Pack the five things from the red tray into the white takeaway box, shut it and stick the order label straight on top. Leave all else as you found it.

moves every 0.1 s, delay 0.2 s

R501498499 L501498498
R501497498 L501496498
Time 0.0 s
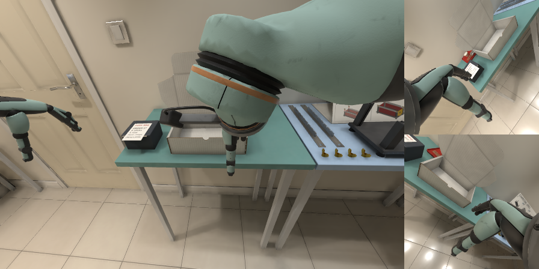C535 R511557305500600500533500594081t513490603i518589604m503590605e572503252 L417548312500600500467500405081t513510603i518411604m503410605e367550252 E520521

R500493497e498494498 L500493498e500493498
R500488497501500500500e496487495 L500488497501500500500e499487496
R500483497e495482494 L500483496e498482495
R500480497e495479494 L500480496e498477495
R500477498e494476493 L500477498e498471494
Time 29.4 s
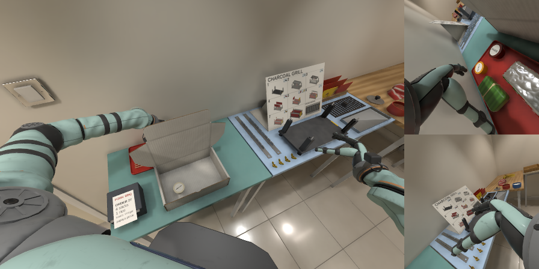C549 R599602322450543576583498556081t513490603i518589604m503590605e619599206 L455658377489597520412499453081t513527593i518395594m504394595e402582306 E516549

hold
hold
L500498500
hold
L500503499
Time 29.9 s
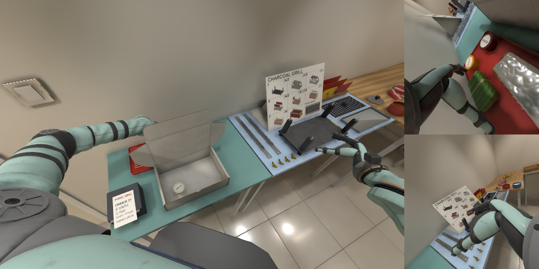C549 R599602322450543576583498556081t513490603i518589604m503590605e619599206 L455663377487597520412498452081t513527593i518395594m504394595e404585306 E516549

L500512499
L500516499500501500500
L499512499
L499506499
L500502499
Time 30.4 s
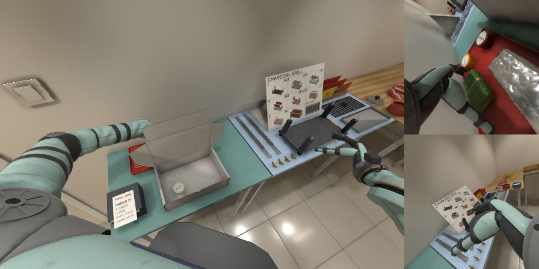C549 R599602322450543576583498556081t513490603i518589604m503590605e619599206 L455669377487597520412498453081t513527593i518395594m504394595e407589305 E516549

hold
hold
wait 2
Lt502498503i501502502m500502502
Lt502494505
Lt503490507i501506503m499506502
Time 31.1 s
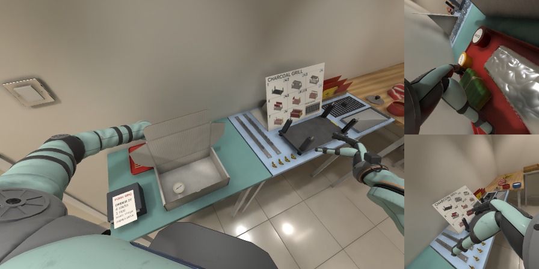C549 R599602322450543576583498556081t513490603i518589604m503590605e619599206 L455670377487597520412498453081t513527593i518395594m504394595e407589305 E516549

Lt502494504i501506503m499506502
Lt503489506i501506503m499506502
Lt502489505i501506503m500505502
Lt499488505i501506503m500504502
Lt495487504i501506503m500504502
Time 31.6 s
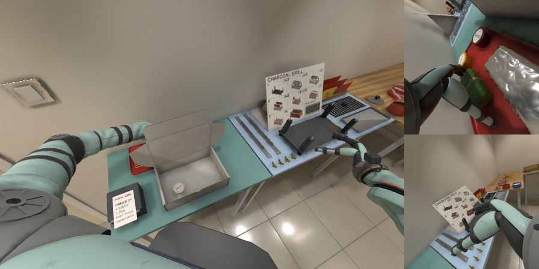C549 R599602322450543576583498556081t513490603i518589604m503590605e619599206 L455670377487597520412498453081t516518600i519401597m503401598e407589305 E516549

Lt494487503i501506502m500504502
Lt494487502m500504501
Lt495487502m500505501
Lt495487502i500504502
L499498499t498487501m500505501
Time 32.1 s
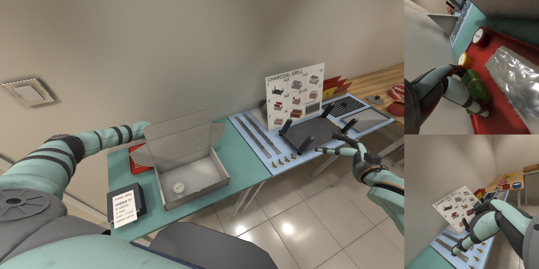C549 R599602322450543576583498556081t513490603i518589604m503590605e619599206 L455670377487597520412498452081t511504605i521406599m503406600e407589305 E516549

L499494499t501488502
L500488499t505489502
L500477499
L500470499
L500479499
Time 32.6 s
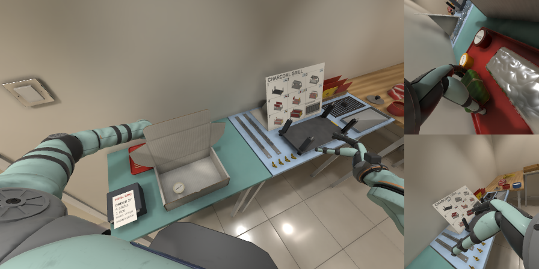C549 R599602322450543576583498556081t513490603i518589604m503590605e619599205 L455668377487597520412498452081t509500606i521405600m503406600e406588305 E516549

L500491499
hold
hold
L502477499
L504454498500501500500
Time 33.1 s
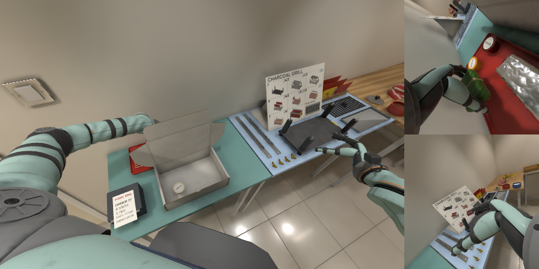C549 R599602322450543576583498556081t513490603i518589604m503590605e619599206 L455660377487597520412498452081t512499606i521405600m503406600e403583306 E516549

L506446496
L508447495500501499500
L510447495500501499500
L511447495e494470503
L511447494499501500500
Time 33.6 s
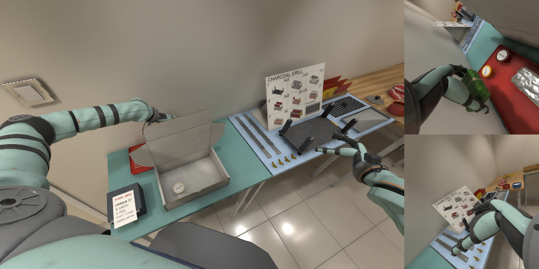C549 R599602322450543576583498556081t513490603i518589604m503590605e619599206 L458637376488597521411499454081t512499606i521405600m503406600e396568306 E516549

L512448492499502500500
L513448489
L514449487500501499500
L515450485500501499500
L517452483
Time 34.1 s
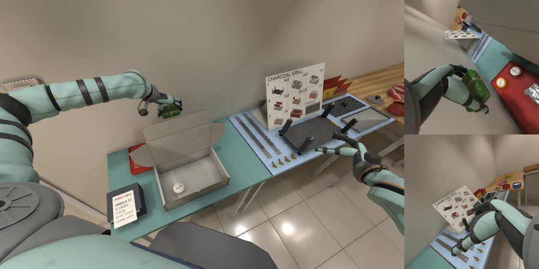C549 R599602322450543576583498556081t513490603i518589604m503590605e619599205 L465609372488597521410498456081t512499606i521405600m503406600e394554307 E516549

L519455479500501500500
L521459474
L523464469500501500500
L524471464
L524484459499501500500
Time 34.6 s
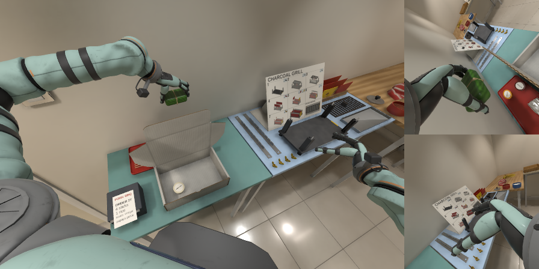C549 R599602322450543576583498556081t513490603i518589604m503590605e619599205 L475585360489597521410499457081t512499606i521405600m503406600e395543307 E516549

L524498457499501499500
L520515460
L515529466500501500500
L509539475
L503546482499501500500
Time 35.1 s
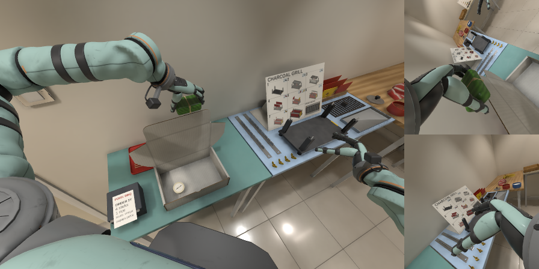C549 R599602322450543576583498556081t513490603i518589604m503590605e618599206 L488585339489597521409499458081t512499606i521405600m503406600e399543311 E516549

L499548488
L496549493
L494549496500501500500
L493549498
L493549499
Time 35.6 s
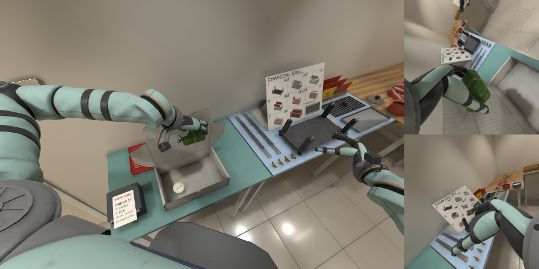C549 R599602322450543576583498556081t513490603i518589604m503590605e619599206 L489612332489597521409498459081t512499606i521405600m503406600e399560310 E516549

L493548500
L492549502
L492549503501501500500e501525491
L491549503
L491547504
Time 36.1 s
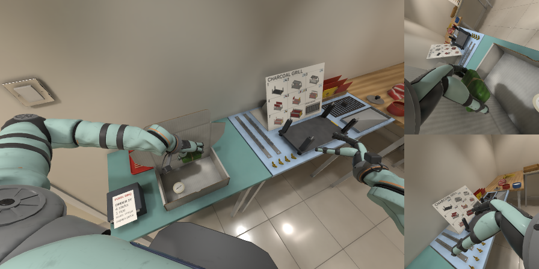C549 R599602322450543576583498556081t513490603i518589604m503590605e619599206 L485637332489597521408498460081t512499606i521405600m503406600e398574306 E516549

L492543503
L495538502
L497530501500500500500
L499522500
L500511500
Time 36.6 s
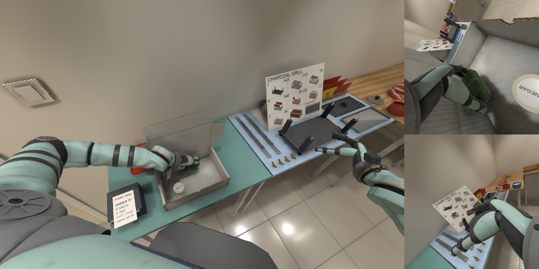C549 R599602322450543576583498556081t513490603i518589604m503590605e619599206 L481666334489597521408498461081t512499606i521405600m503406600e401590301 E516549

L500501500
L499498499
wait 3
L500499500t500495501i500502501m500502501
L500500500t500499500i500500501m500500501
Lt500501500i500499499m500499499
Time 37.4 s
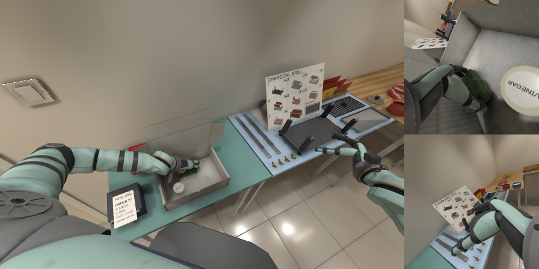C549 R599602322450543576583498556081t513490603i518589604m503590605e619599206 L481670334489597521408498461081t512499606i521405600m503406600e402592300 E516549

Lt500501500i500499499m500499498
Lt500501500i500499499m500498498
L499498499t500501500i500498498m500497498
L499496499t500512495i499490493m500489494
L500493499t504526486i498487491m500488493
L500482499500501500500t501525486i497490493m501489494
